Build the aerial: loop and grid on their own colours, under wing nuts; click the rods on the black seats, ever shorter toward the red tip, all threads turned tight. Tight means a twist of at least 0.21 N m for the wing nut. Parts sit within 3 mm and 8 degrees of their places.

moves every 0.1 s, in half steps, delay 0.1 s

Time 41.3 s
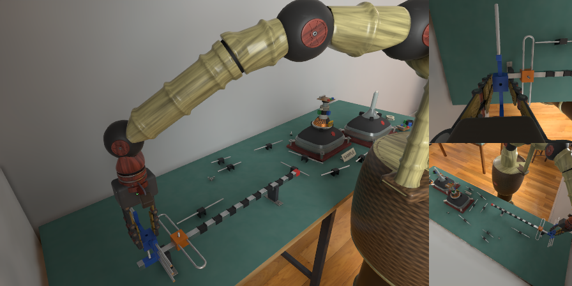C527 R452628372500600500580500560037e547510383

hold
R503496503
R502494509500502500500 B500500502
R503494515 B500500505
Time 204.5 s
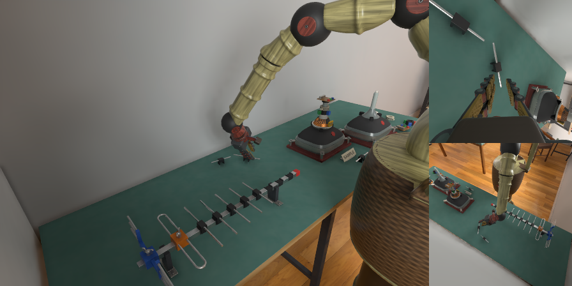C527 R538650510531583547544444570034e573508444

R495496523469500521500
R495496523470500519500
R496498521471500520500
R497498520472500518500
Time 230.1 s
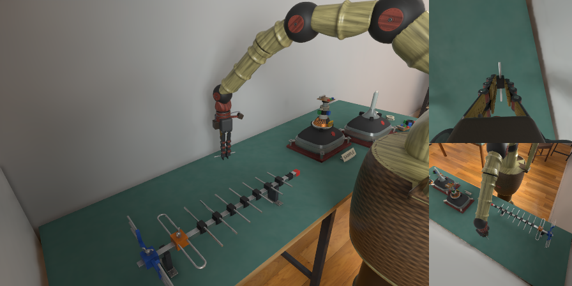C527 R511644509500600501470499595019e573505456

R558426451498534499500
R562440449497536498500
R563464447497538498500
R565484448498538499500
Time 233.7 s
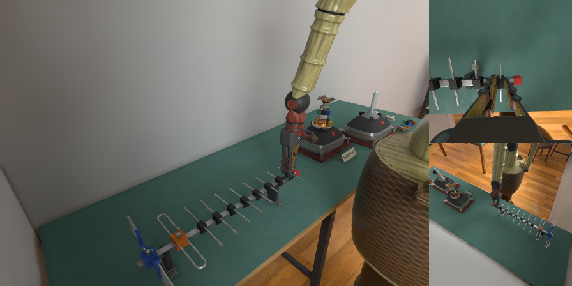C527 R570642459500600500580501561019e597475437

hold
hold
R503518499
R503510499
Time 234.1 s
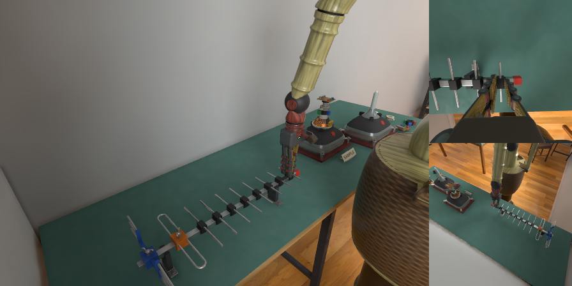C527 R570642459500600500580500561019e597475437

R503500499
R503494499
R503492499
hold
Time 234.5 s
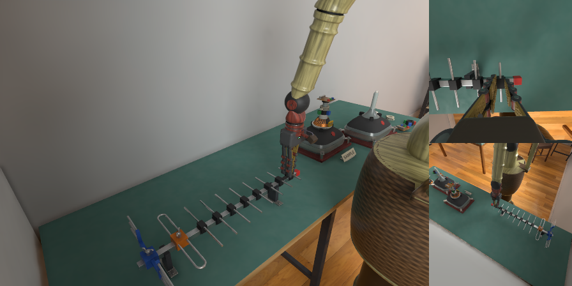C527 R570642459500600500580500561019e598474436

hold
R502492501500500500515
hold
hold
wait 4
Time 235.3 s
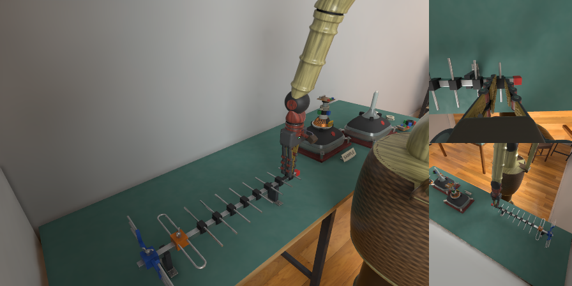C527 R570642460500600500580500561022e598474436

hold
hold
hold
R504492498
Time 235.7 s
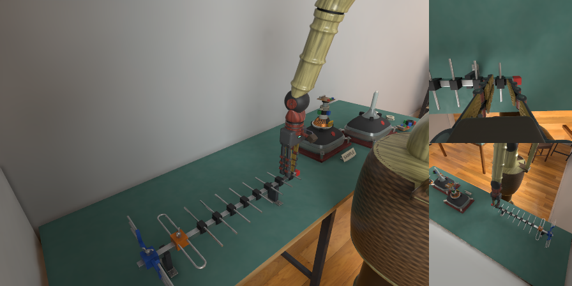C527 R570642460500600500580500561034e598474436

R504480498
R503460499500500500540
R503438499500500500540
R503422499500500500540
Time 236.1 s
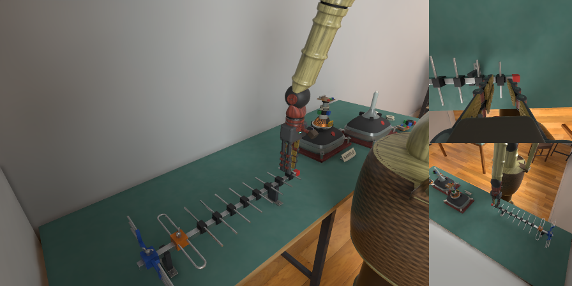C527 R570634459500600500580500561034e602468432

R503412499500500500540
R503416499498500499540
R503426499498500499539
R502444501
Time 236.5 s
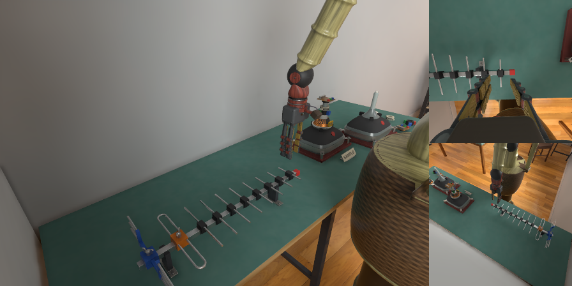C527 R570616459500600500580500561058e612457424

R503464499
R503482499
hold
hold
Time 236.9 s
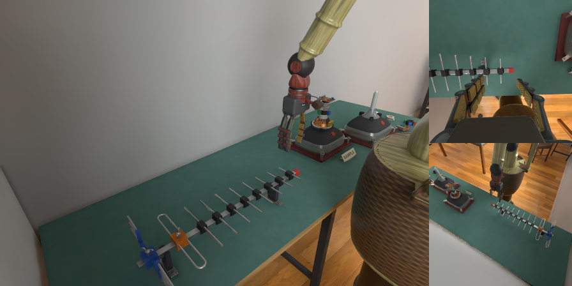C527 R570612459500600500580500561080e614455422

R503496499
hold
hold
hold
hold
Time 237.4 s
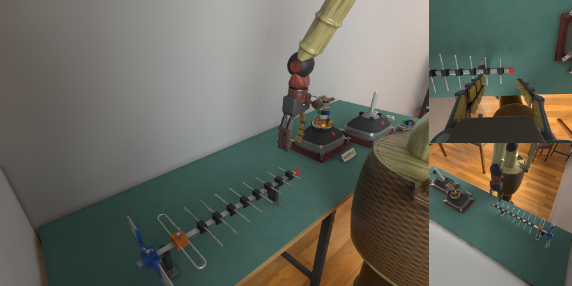C527 R570612459500600499580500561080e614455422

hold
hold
hold
hold
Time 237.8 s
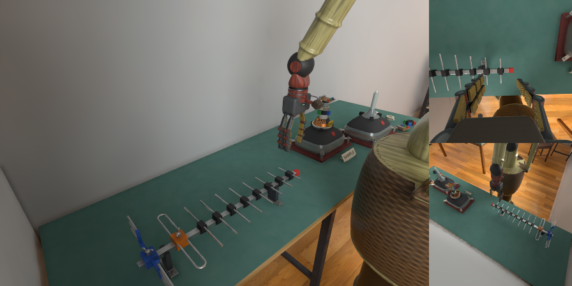C527 R570612459500600499580500561080e614455422

hold
hold
hold
hold
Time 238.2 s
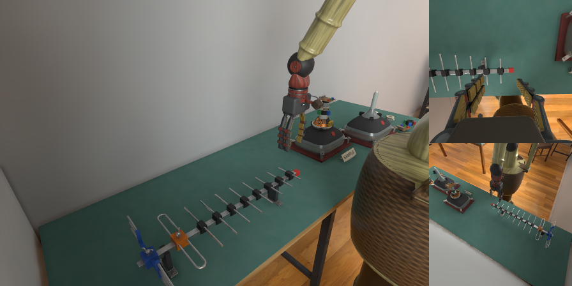C527 R570612459500600499580500561080e614455422

done
